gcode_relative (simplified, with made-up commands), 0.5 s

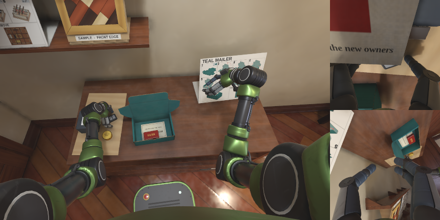R 575 -280 301, 19 60 -78, -88 45 13, 40, tips 0 -29 146, 12 28 147, -12 28 147. L 601 284 26, -1 -8 -100, 99 -10 0, 88, tips 0 53 145, 12 -52 146, -12 -52 147. Base. Camera 100 -8 956, 49 -6 -87, -11 -99 0

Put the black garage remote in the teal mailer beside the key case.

T1 G91 G1 X0.0 Y0.0 Z0.0 A0.0 B0.0 C0.0 S39.7
T2 G91 G1 X2.6 Y-0.3 Z0.8 A-2.1 B0.1 C5.5 S69.5
T2 M100 (thumb) 0.0 -8.5 0.5
T2 M100 (index) 0.0 7.5 -0.3
T2 M100 (middle) 0.0 7.9 0.1
